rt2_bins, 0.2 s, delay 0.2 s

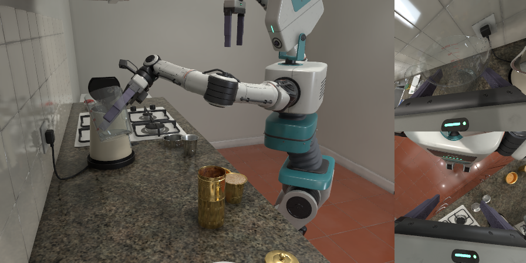R 300 55 431, 0 0 -100, 0 100 0, 128. L 486 644 216, 18 79 -58, 71 -52 -48, 115. Camera -182 1325 492, 43 -84 -32, -89 -46 0

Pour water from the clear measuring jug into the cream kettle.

0 128 128 128 128 128 128 0 115 142 117 123 110 149 46
